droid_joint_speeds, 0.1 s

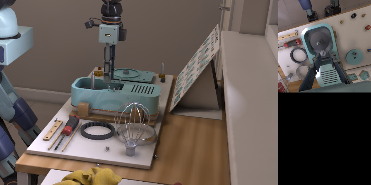R joints 4 26 -8 117 5 37 -13, 448 -79 870, -1 0 -100, 4 100 0, 32. Torso joints 327. Base. Camera 687 -1519 1366, -8 93 -35, 99 11 6

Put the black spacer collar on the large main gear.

[-0.31, -0.51, -0.02, 0.20, -0.12, 0.31, 0.37, 0.72, 0.000, 0.000, 0.000, 0.00]
